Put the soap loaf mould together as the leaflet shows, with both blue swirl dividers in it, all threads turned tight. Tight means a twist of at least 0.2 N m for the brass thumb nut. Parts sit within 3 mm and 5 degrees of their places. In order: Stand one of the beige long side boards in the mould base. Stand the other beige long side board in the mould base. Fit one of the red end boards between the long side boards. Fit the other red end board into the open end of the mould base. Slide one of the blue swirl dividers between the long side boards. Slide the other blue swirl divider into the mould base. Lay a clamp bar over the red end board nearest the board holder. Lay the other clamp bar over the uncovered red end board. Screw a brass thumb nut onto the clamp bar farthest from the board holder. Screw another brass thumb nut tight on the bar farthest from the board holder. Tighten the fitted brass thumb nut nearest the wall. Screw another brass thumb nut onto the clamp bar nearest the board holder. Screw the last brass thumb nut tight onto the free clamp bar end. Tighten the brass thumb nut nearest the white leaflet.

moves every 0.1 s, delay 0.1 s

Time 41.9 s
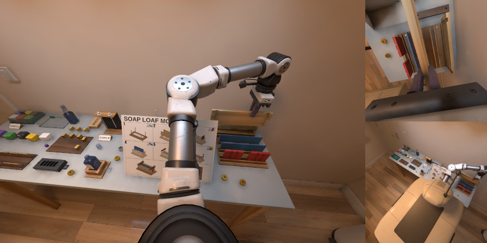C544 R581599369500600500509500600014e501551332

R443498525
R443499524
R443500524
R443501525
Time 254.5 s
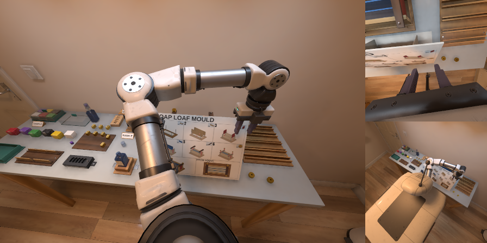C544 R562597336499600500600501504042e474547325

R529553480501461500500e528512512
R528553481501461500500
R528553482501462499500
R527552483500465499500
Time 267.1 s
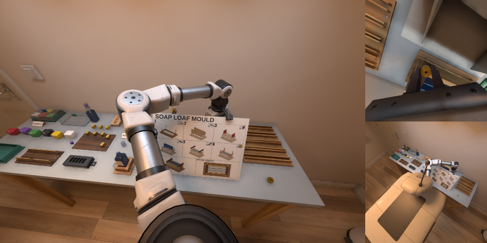C544 R544627371501600500413501451024e465560326

R500500500500555499500
R500500500500555499500
R500500500500555499500e498513502
R501501500500555499500
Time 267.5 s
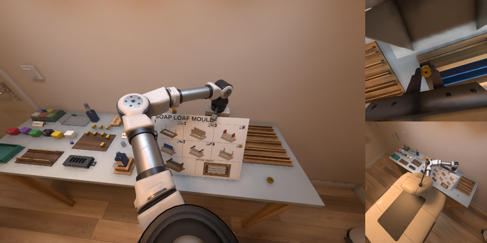C544 R544627371500600500404500527024e465563326

R501501500500555499500
R501501500499555499500
R500501500499555499500
R500501500499555499500
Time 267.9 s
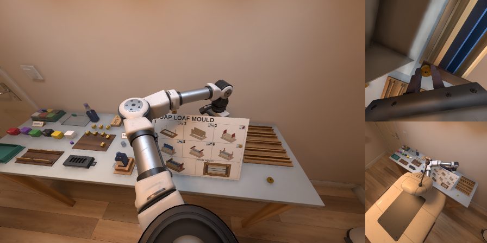C544 R544627371500600500452500588024e465567327

R500501500499555499500
R501501500499543499512
R501501500499522499500
hold
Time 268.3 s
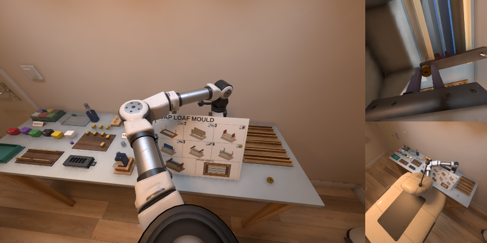C544 R544627371500600501517499599024e464569327

hold
hold
hold
R499499500500487500500
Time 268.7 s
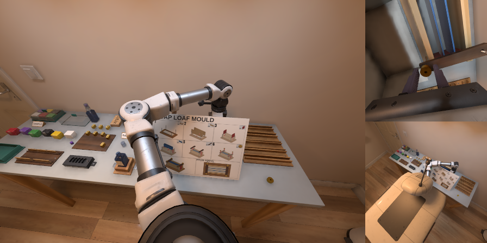C544 R544627371501600500519500598036e464570327

R499499500500463500500
R500500500500445500500
R500500500500439500500
R500500500500438500500
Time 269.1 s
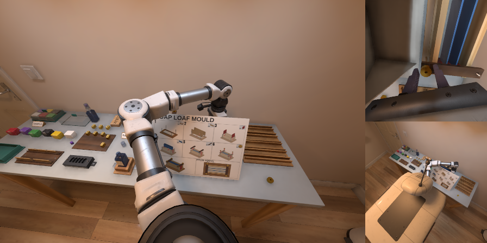C544 R544627371501600500464501593036e464568327

R500500500500438501500
R500500500499438500500e501495500
R500500500500437500500
R500500500500437500500
